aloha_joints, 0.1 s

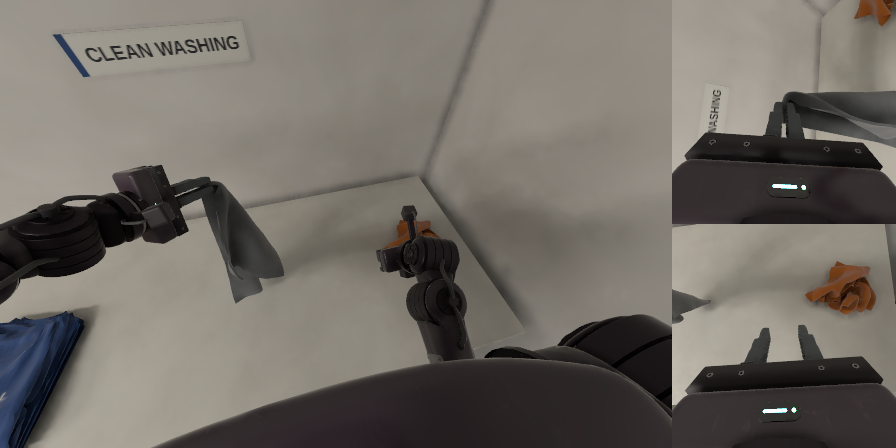R joints -26 -7 0 137 14 -77 -20, 413 -236 1090, 54 0 -84, 0 -100 0, 40. L joints 95 80 -99 133 -19 -14 21, 523 129 1315, 73 -57 -38, -47 -1 -88, 5. Torso joints 939. Base. Head -15 52. Camera 126 -18 1643, 59 -16 -79, -26 -97 0
[1.663, 1.400, -1.728, 2.324, -0.336, -0.249, 0.364, 0.05, -0.457, -0.121, 0.003, 2.383, 0.247, -1.337, -0.344, 0.37, 0.939, 0.000, 0.000, 0.000, -0.262, 0.907]

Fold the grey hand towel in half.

[1.662, 1.401, -1.728, 2.324, -0.334, -0.249, 0.363, 0.07, -0.458, -0.121, 0.003, 2.383, 0.247, -1.337, -0.344, 0.37, 0.939, 0.000, 0.000, 0.000, -0.260, 0.908]
